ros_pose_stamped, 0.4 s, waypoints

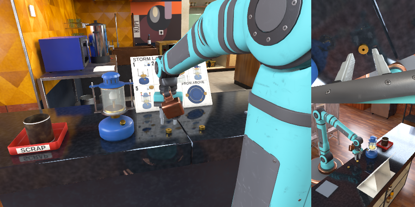R 533 -146 853, 0 0 -100, -61 -80 0, 40. Camera -83 282 1224, 80 -48 -36, -53 -85 -3
pose: {position: {x: 0.5325, y: -0.1461, z: 0.8533}, orientation: {x: 0.948, y: -0.320, z: 0.001, w: 0.000}}
gripper: {position: 0.0396}

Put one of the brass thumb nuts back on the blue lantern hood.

pose: {position: {x: 0.5324, y: -0.1473, z: 0.8179}, orientation: {x: 0.947, y: -0.320, z: 0.001, w: 0.000}}
